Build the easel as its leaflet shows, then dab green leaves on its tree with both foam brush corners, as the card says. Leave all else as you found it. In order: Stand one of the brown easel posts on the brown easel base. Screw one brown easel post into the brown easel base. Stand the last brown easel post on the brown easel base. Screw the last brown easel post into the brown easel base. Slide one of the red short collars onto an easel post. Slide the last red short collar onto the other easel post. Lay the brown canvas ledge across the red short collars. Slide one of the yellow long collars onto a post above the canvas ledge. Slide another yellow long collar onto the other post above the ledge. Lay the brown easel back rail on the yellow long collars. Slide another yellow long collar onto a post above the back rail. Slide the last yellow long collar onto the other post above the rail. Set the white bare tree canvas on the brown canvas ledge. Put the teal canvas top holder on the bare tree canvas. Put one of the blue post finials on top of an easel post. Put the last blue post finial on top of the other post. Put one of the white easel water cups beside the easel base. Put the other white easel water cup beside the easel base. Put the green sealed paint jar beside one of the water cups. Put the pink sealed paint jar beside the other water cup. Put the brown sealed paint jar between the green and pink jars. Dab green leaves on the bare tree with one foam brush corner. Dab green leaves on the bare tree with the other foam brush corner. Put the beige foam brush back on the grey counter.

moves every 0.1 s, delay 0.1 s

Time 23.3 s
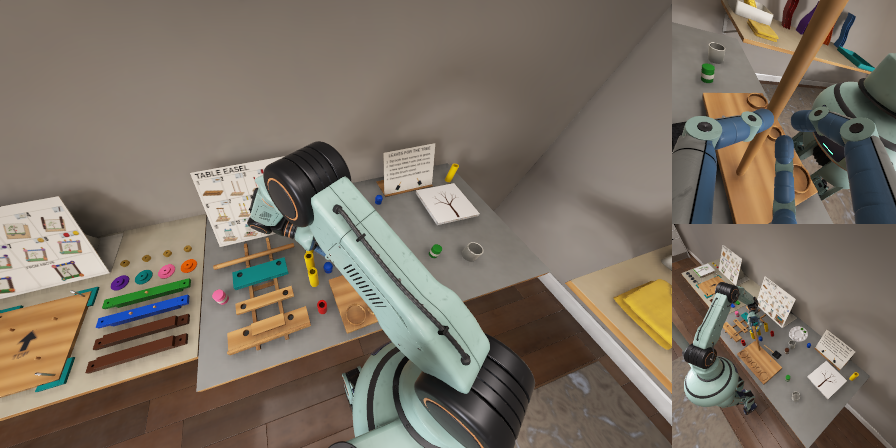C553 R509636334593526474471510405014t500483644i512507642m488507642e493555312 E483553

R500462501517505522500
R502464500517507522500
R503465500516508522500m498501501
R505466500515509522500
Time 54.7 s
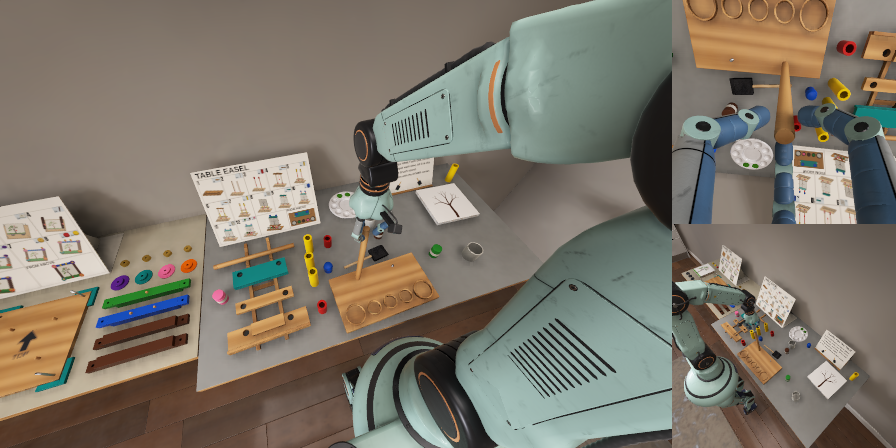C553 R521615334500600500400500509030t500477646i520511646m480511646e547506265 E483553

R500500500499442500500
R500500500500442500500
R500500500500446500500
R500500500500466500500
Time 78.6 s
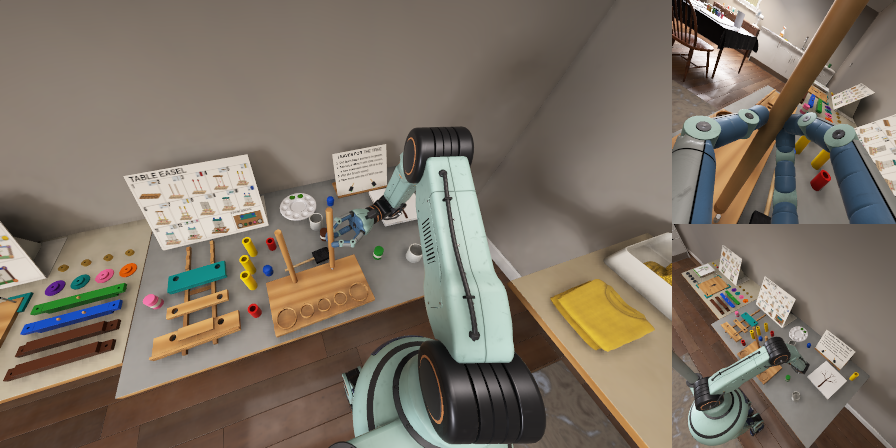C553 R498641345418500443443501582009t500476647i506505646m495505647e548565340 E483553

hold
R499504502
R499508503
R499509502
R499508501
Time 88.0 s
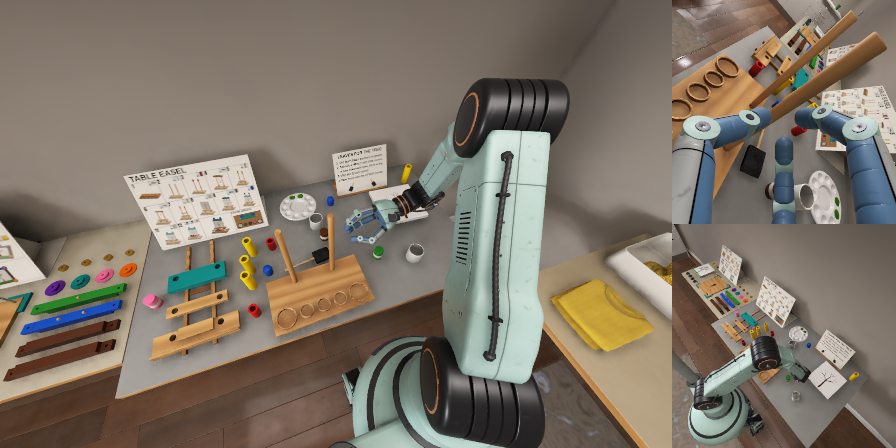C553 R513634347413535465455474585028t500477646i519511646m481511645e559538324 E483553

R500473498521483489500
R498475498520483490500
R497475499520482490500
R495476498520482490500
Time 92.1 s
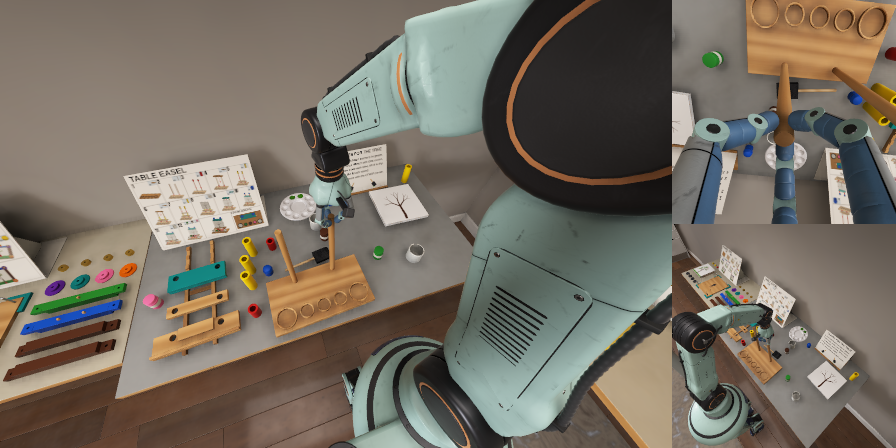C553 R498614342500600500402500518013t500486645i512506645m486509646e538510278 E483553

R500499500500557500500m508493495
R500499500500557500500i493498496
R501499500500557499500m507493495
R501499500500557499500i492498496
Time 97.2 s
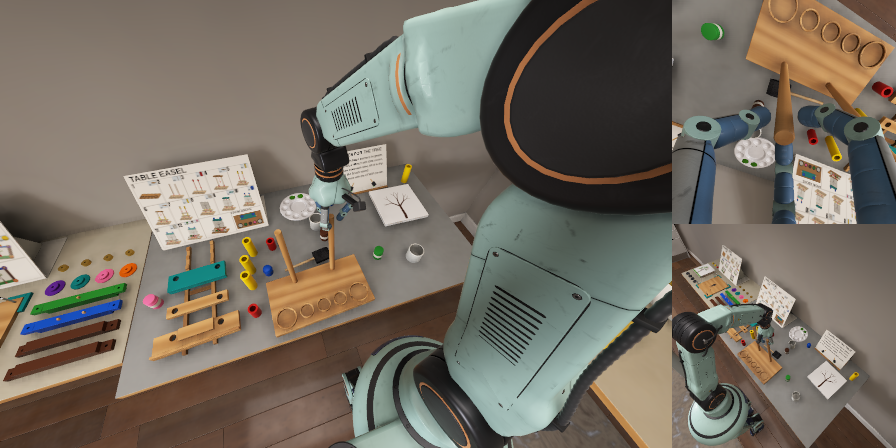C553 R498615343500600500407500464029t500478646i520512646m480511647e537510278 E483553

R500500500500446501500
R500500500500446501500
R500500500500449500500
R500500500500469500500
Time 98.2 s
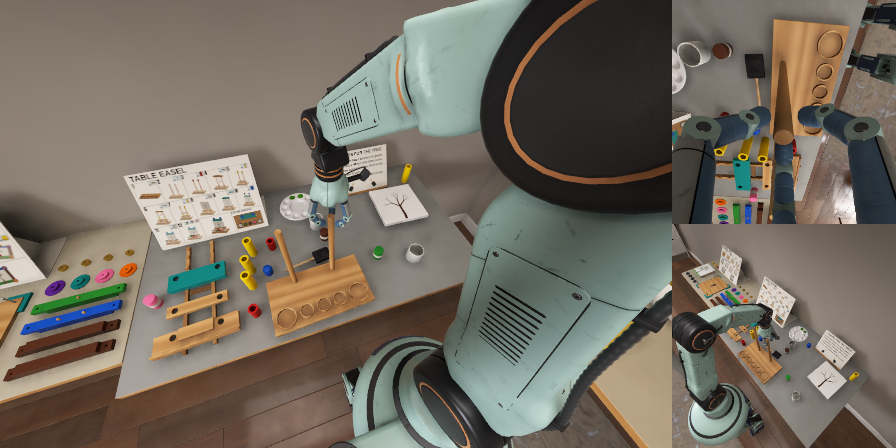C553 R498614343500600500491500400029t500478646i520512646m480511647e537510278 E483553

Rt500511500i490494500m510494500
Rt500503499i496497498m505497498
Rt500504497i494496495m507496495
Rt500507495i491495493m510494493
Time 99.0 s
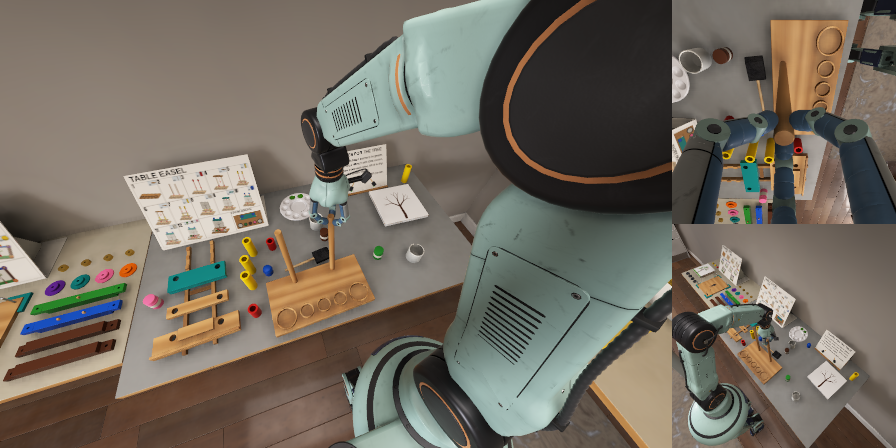C553 R498615343500600500476500403013t500485646i513507645m487508646e537510278 E483553

R501499500500554499500m508494495
R501499500501554500500
R501499500501555500500
R501499499500554500500
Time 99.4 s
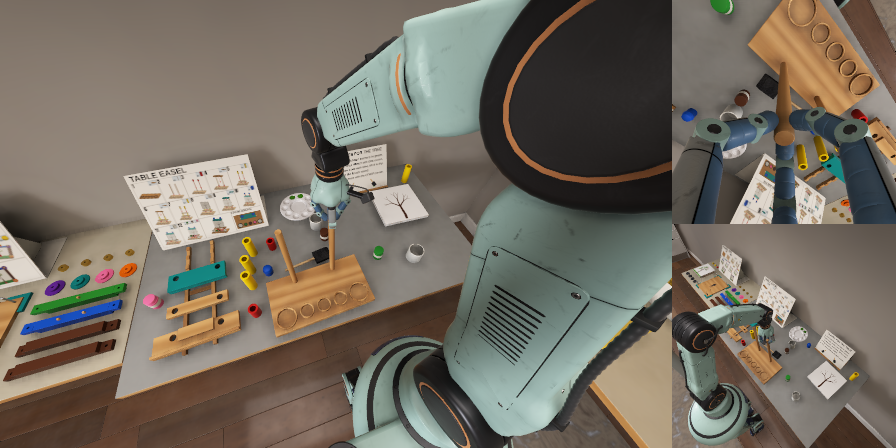C553 R498615343500600500413500451013t500486645i513507646m488508646e538510278 E483553

R501499500500555500500i491497496m508492495
R501499500500555499500
R501499499500555499500
R501499499500555500500
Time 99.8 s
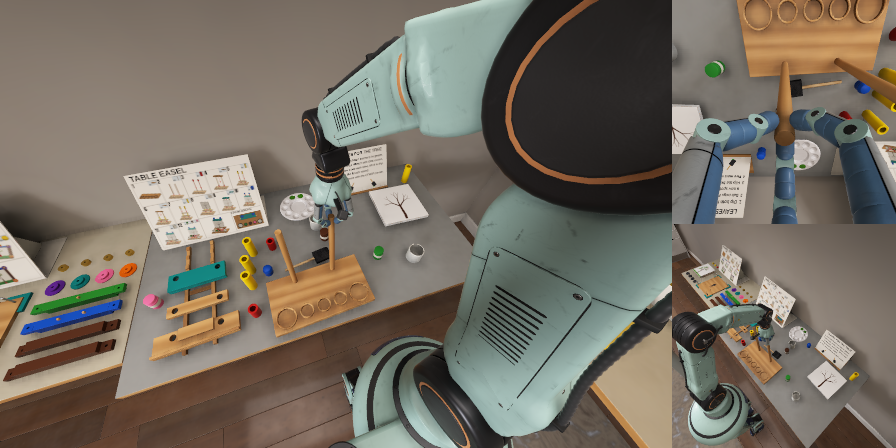C553 R498615343500600500405500532013t500486645i513507646m488508646e538510278 E483553

R501499499500555500500
R501499499500554500500
R501499499501555499500t500505498m507491495
R501499499501555499500
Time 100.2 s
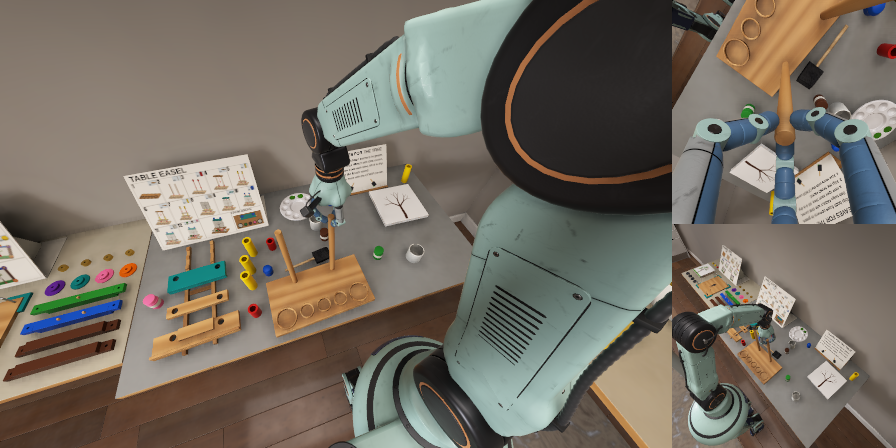C553 R498615342500600500460500592013t500486645i513507646m488508646e538510278 E483553

R501500499500555500500i490496495
R501500499500555500500
R501499499500555500500
R501500499500554500500
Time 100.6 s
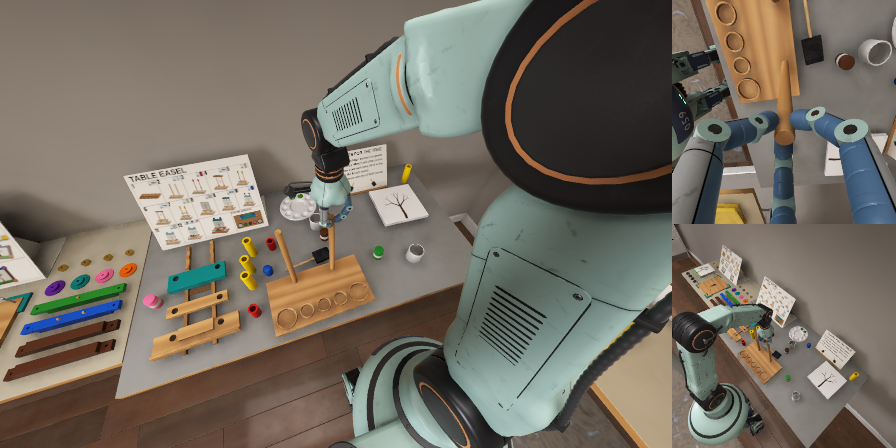C553 R498615342500600500542500591013t500486645i513507646m487507646e538510278 E483553

R501500499500554499500
R500499499500555499500
R500500499501555499500i490498495m507495496
R500500499501554500500
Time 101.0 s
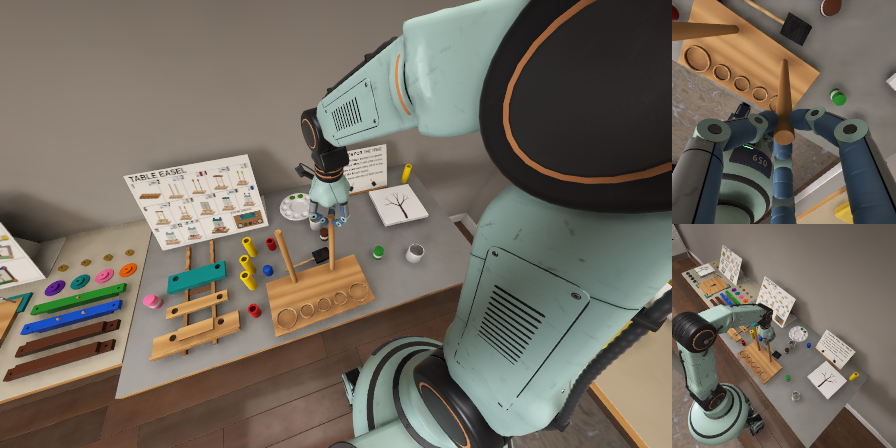C553 R498615342500600500596500530013t500486646i513507646m487506646e537510278 E483553

R500500499500555500500
R500500499500554500500
R500500500500551499500
R500499499500531499500
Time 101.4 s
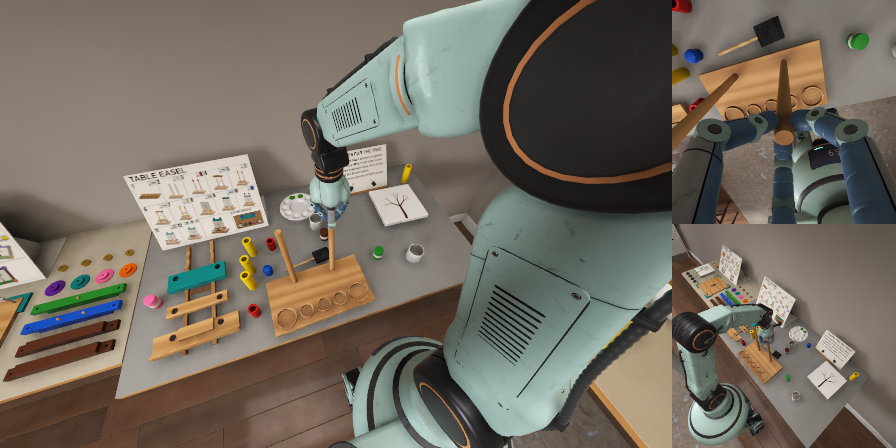C553 R498615342499600500586500449013t500486646i513507646m487506646e537510278 E483553

hold
hold
R500500499500500500500
hold
Rt500505498i493498497m506496497
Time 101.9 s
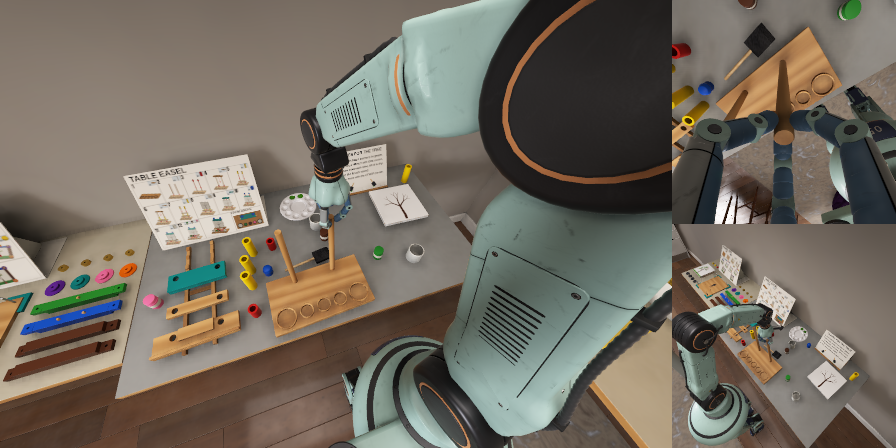C553 R498615342500600500569500427013t500486646i513507645m487506646e537510278 E483553

Rt500502499i498499499m502499499
Rt500499500i501501500m499501500
Rt500497500i503502500m497502500
Rt500495500i504503500m496503500
R500500500t500494500i505503500m495504500
Ri504502501m496503501
hold
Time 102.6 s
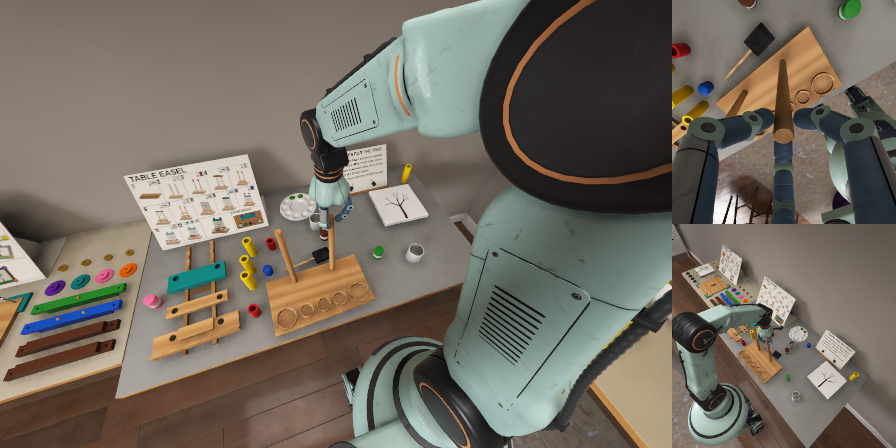C553 R498615342500600500569500427021t500481646i516509646m484508646e537510278 E483553

R500500500500496500500i501501501
R500500500500477500500i501501500m499501500
R500500500500456500500
R500500500499447501500
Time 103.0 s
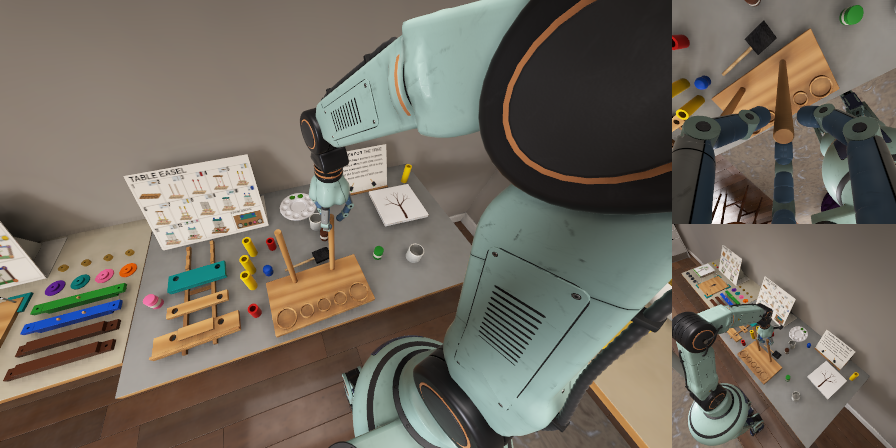C553 R498615342500600500579500439028t500478646i519511647m481511647e537510278 E483553

R501500500499446501500
R501500500500445500500
R500500500500445500500
R500500500499446501500
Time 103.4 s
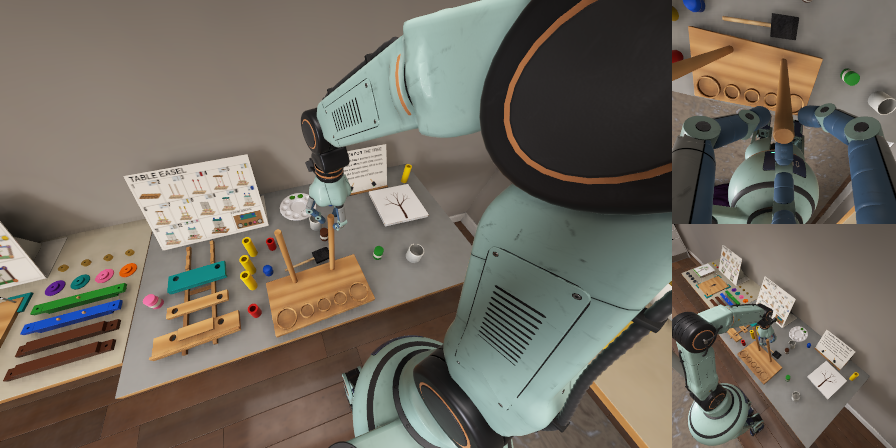C553 R498615342500600500599500517029t500478646i520512646m480511646e537510278 E483553

R500500500499445501500
R500500500500445500500
R500500500500446500500
R500500500499446500500
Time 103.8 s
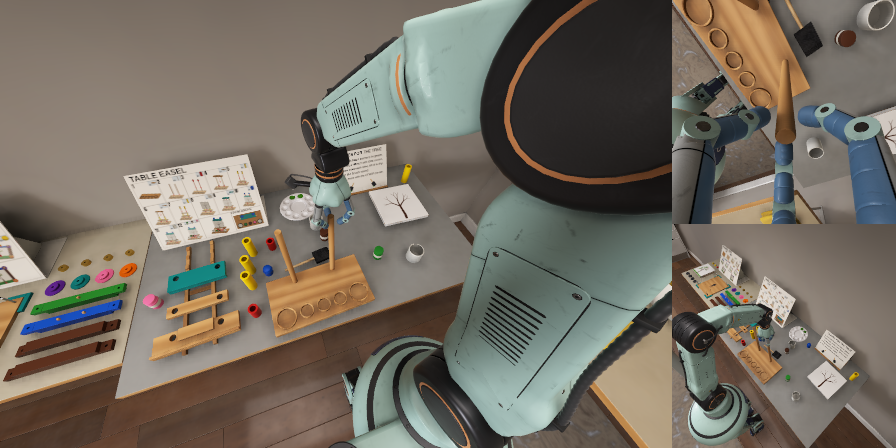C553 R498615342500600500554500584029t500478646i520512646m480511646e537510278 E483553

R500500501499446501500
R500500501500445501500
R500500500500445500500
R500500499500445500500
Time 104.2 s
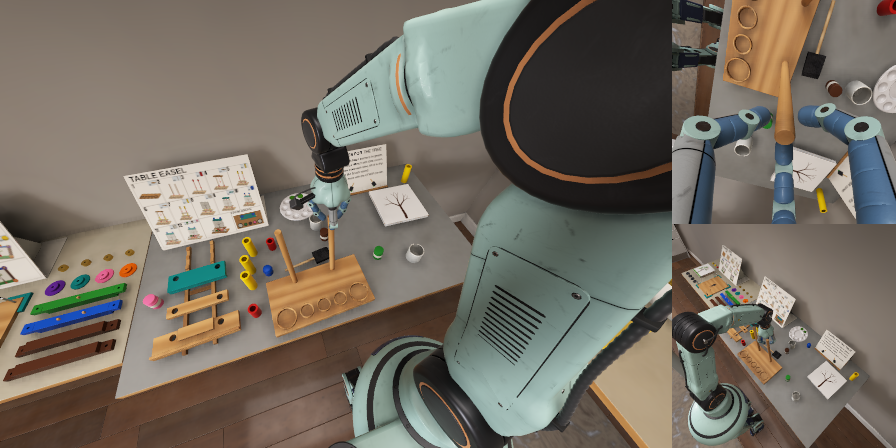C553 R498615343500600500474500597029t500478646i520512646m480511646e537510278 E483553

R500500500499445500500
R500500500499445500500
R500500500500446500500
R500500500500446501500
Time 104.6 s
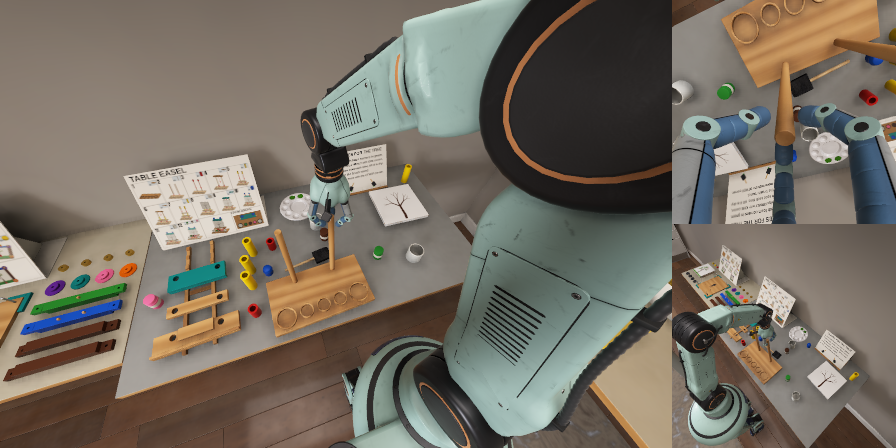C553 R498615342500600500411500545029t500478646i520512646m480511646e537510278 E483553

R500500500499445500500
R500500500500445500500
R500500500500446500500
R500500500500446500500
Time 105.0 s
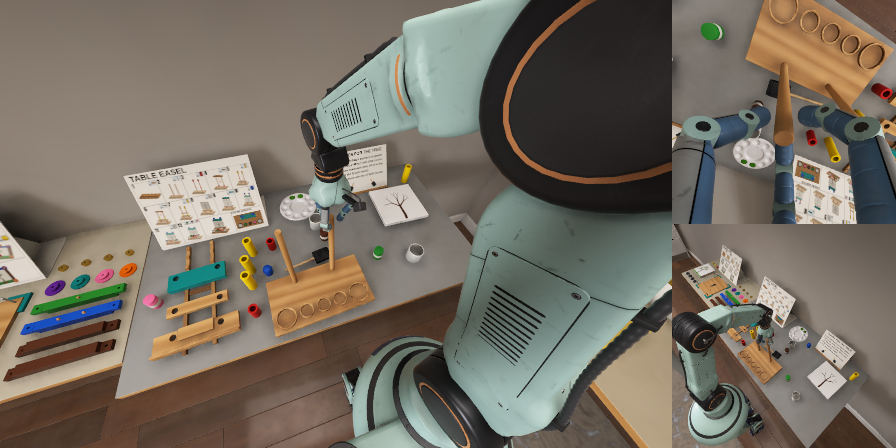C553 R498615342500600500407500463029t500478646i520512646m480511646e537510278 E483553

R500500500499445500500
R500500500499445500500
R500500500500450501500
R500500500500468501500
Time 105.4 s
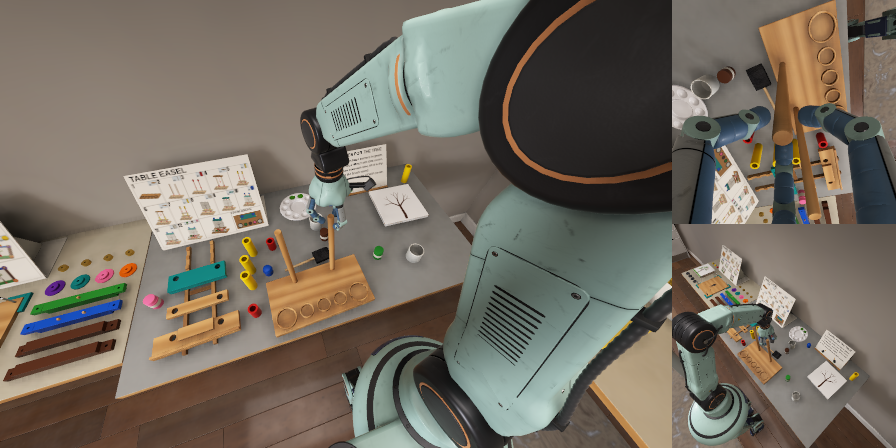C553 R498615342500600500455500411029t500478646i520512646m480511646e537510278 E483553

hold
hold
hold
Rt500511500i490494500m510494500
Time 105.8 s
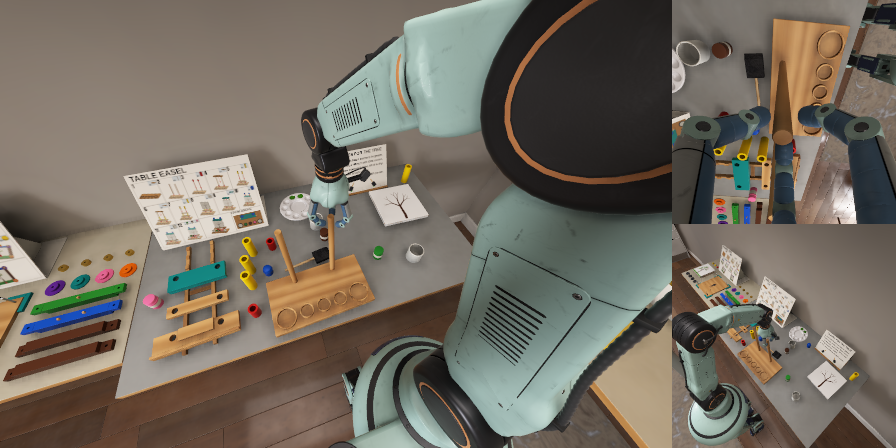C553 R498615342500600500492500400029t500478646i520512646m480511646e537510278 E483553

hold
Rt500508500i493496500m507496500
Rt500501499i498499498m503498498
Rt500504496i495497495m507496494
Rt500507495i492495494m509494493
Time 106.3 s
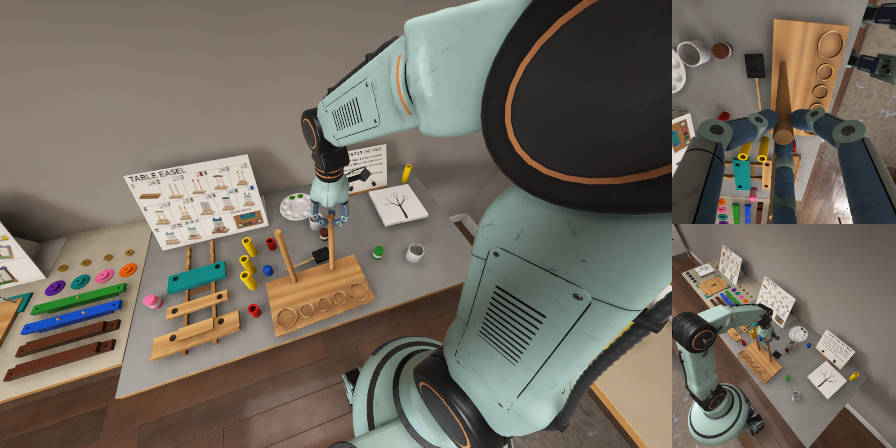C553 R498615343500600500492500400015t500484647i513508647m486508647e537510278 E483553

R500500500500512500500i493496496
R500499500500534499500t500508497i492495497m509494496
R501499499500549499500i492496497
R501499499501554500500
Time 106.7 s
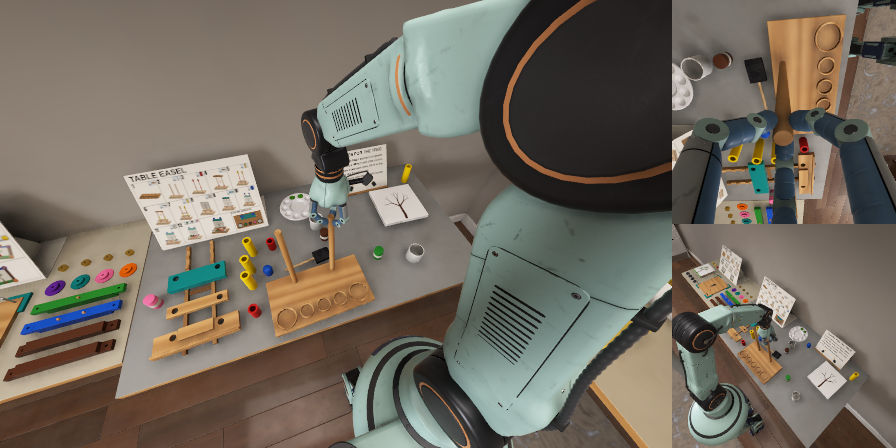C553 R498615342500600500477500403013t500485645i512507645m487508645e537510278 E483553

R501499499501555500500m509493495
R501500499500554500500
R501500499500555500500
R501500499500555499500
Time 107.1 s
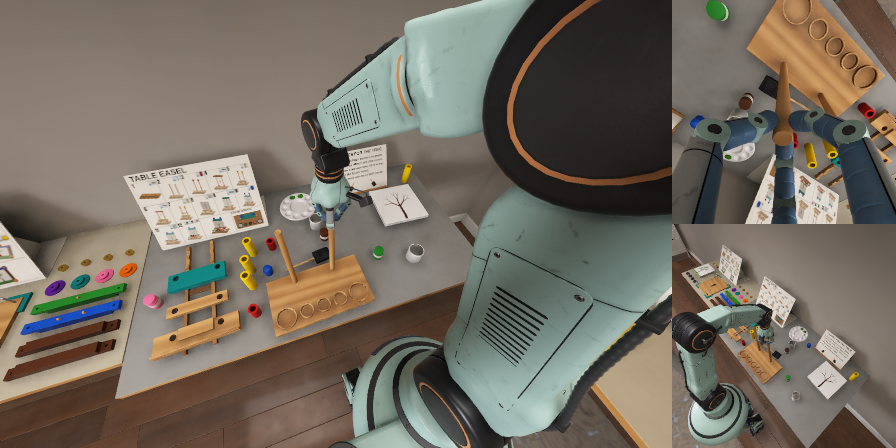C553 R498615342500600500408500460013t500485646i512507646m487508646e538510278 E483553

R501500498500554499500m509491494
R501500498500554500500
R501500498500555500500
R500500498500555500500
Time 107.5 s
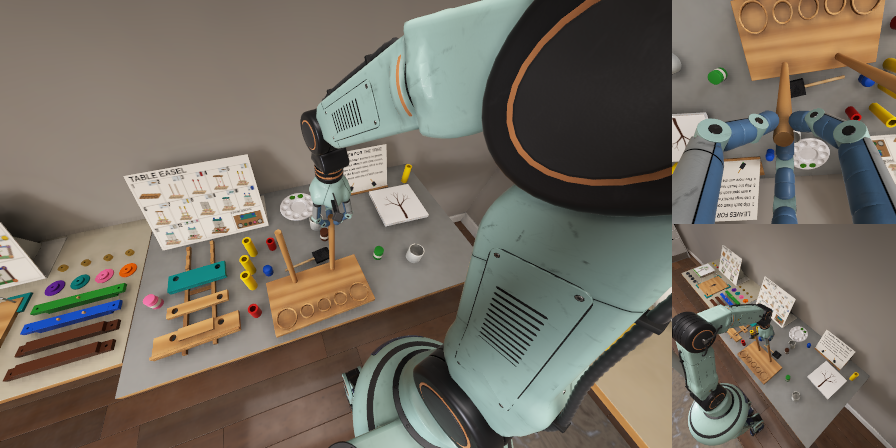C553 R498615342500600500409500541013t500486646i512507646m487509646e538510278 E483553

R500500498500555500500
R501500498500555500500
R500500498500555499500
R500500498500555499500m509490493
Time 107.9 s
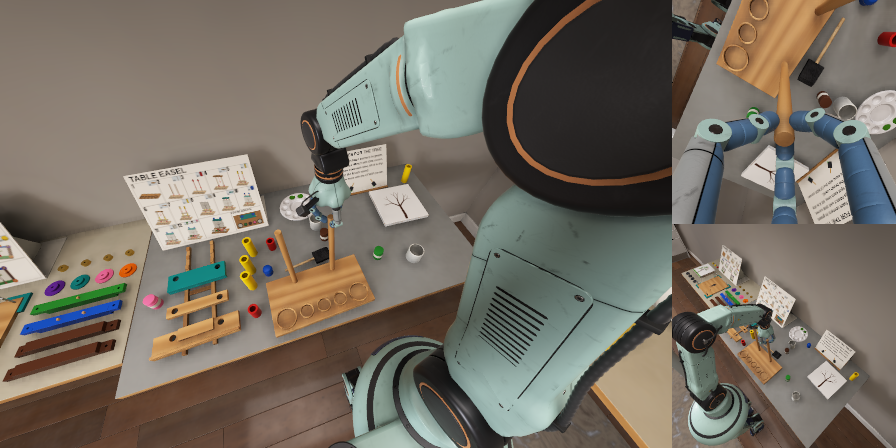C553 R498615342500600500460500592013t500486645i512507646m487509646e538510278 E483553

R500500499500555500500
R500500499500555500500
R500500499500555500500
R500500499500555499500
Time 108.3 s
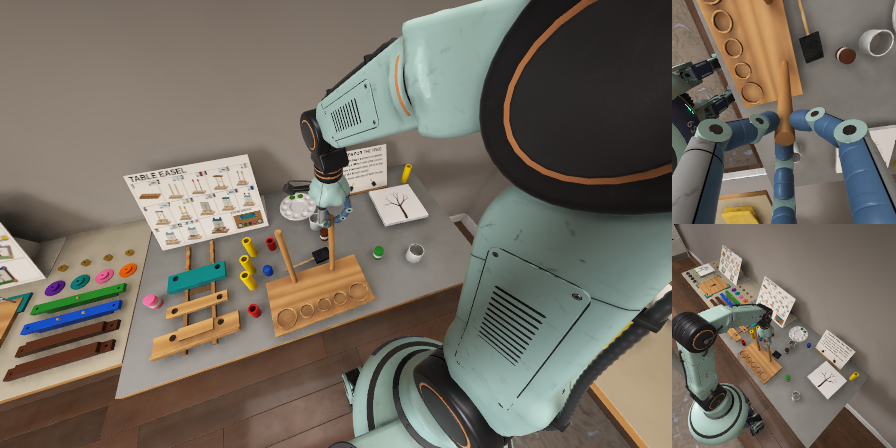C553 R498615342500600500551500586013t500487645i513507646m487508646e537510278 E483553

R500500499500554499500i490496495m509492495
R500500499501555500500
R500500499501555500500
R500500499500555500500
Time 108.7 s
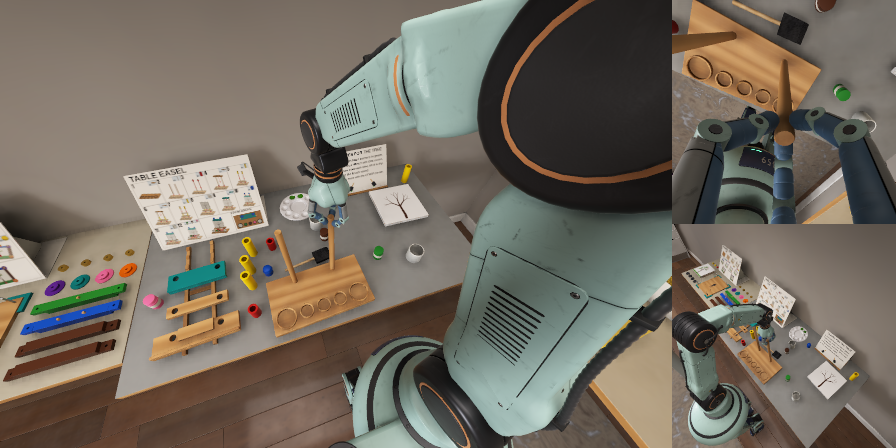C553 R498615342500600500598500520013t500486646i513507646m487507646e537510278 E483553

R500500499500555500500
R500500499500555499500
R500500499500542499500
R500500499500520500500
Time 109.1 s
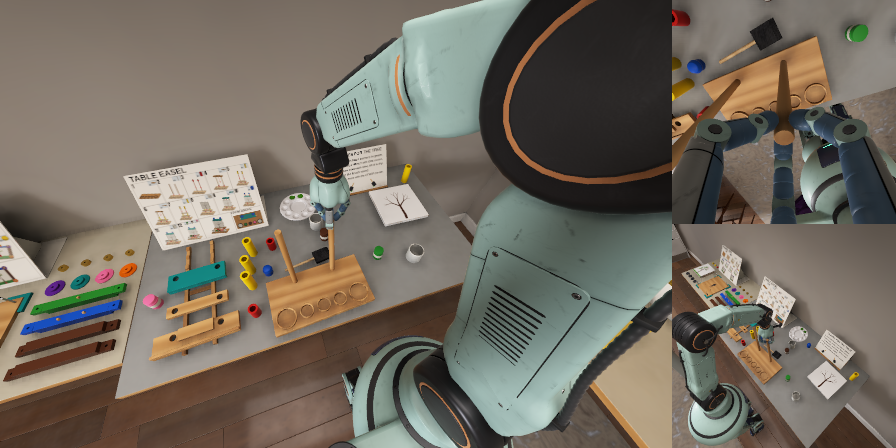C553 R498615343500600500580500440013t500486646i513506646m487506646e537510278 E483553

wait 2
Rt500505498i492498497m506495497
Rt500502499i497499499m502498499
Rt500499500i501501500m499501500
Rt500497500i503502500m497502500
Rt500495500i504503500m496503500
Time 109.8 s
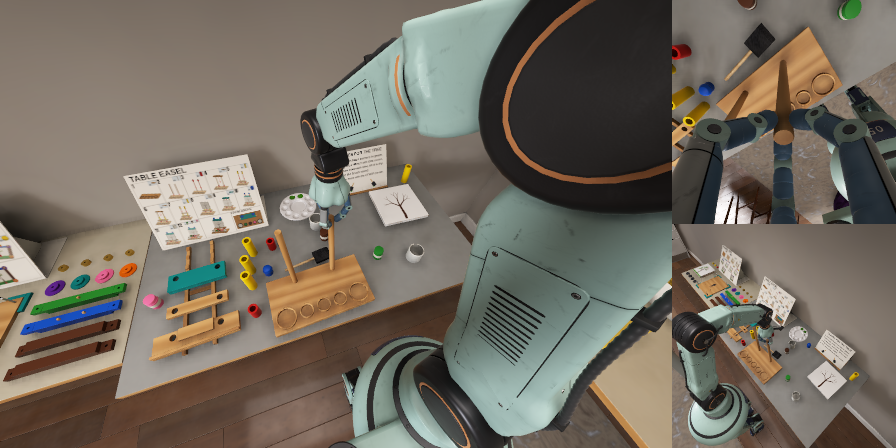C553 R498615342500600500568500427015t500484646i514507646m486507646e537510278 E483553

Rt500493500i506504500m495504500
Rt500495500i504503500
hold
R500500500500496500500m498501501
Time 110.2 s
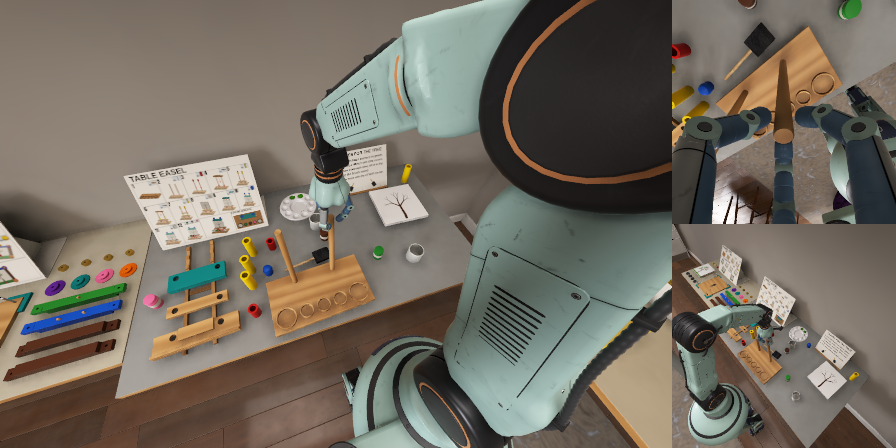C553 R498615342500600500569500427027t500478646i519510646m482510646e537510278 E483553

R500500500500477500500
R500500500500456500500
R500500500499447500500
R500500500499445500500
